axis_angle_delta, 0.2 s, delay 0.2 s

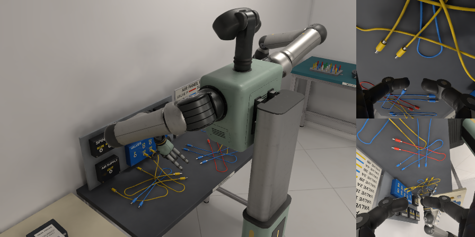R 348 -493 346, 18 55 -82, -95 32 0, 20, tips 0 -20 129, 23 99 132, 0 18 131, -23 103 129. L 451 -22 84, -5 -37 -93, 100 1 -5, 16, tips 0 17 129, 23 -98 133, 0 -16 131, -23 -102 129. Base. Camera -527 971 1077, 60 -65 -47, -74 -67 -2

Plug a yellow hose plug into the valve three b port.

right position: 0.0 0.0 0.0; thumb: 0.0 0.0 0.0; index: 0.0 0.5 -0.5; middle: 0.0 0.0 0.0; ring: 0.0 0.0 0.0
left position: -3.0 0.8 -2.8; rotation: -0.03 0.03 -1.00 28.6; gripper: 1.6; thumb: 0.0 0.0 0.0; index: 0.0 -0.5 -0.5; middle: 0.0 -0.1 0.0; ring: 0.0 0.0 0.0
base: 0.0 0.0 0.0
